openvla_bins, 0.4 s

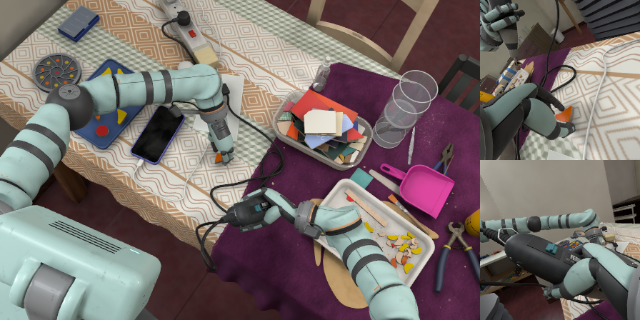R 0 111 1053, -90 41 14, -36 -88 31, 13, tips 11 14 106, 21 47 104, 5 33 91. L -47 -11 1275, -6 44 90, -55 -76 33, 15, tips 13 -20 105, 13 -59 106, 5 -36 62. Base. Camera 1155, 7 -44 -90

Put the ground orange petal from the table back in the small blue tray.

128 128 128 128 128 128 1 128 128 128 128 128 128 128 128 128 128 128 129 128 128 128 43 128 126 128 128 131 128 128 128 128 128 128 128
